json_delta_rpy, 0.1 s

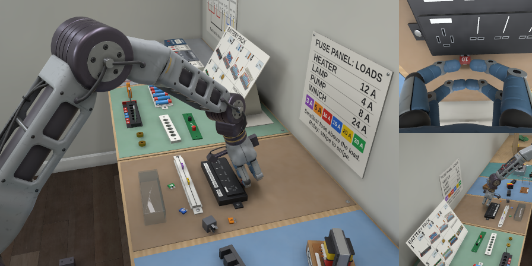R 840 -427 34, 16 -28 -95, 87 49 0, 13, tips 19 -15 131, 18 14 130, -18 6 130, -18 -6 130. Base. Camera 13 -491 681, 83 21 -52, 24 -97 -1

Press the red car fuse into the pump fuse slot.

{"arm": {"position": {"x": -0.8, "y": 3.0, "z": -0.3}, "rotation": {"roll": 2.2, "pitch": 1.2, "yaw": 0.0}, "grip": 0.00}}
